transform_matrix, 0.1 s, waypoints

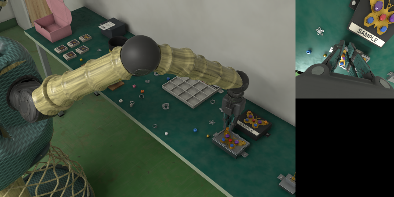R 607 -763 864, 0 0 -100, 5 -100 0, 12. Camera -355 -1189 1923, 55 51 -66, 65 -76 -5
matrix: 0.999 0.047 -0.004 0.607 0.047 -0.999 0.002 -0.763 -0.004 -0.002 -1.000 0.864; gripper: 0.012

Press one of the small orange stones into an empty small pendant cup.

matrix: 0.999 0.047 -0.002 0.607 0.047 -0.999 -0.010 -0.760 -0.003 0.010 -1.000 0.852; gripper: 0.000
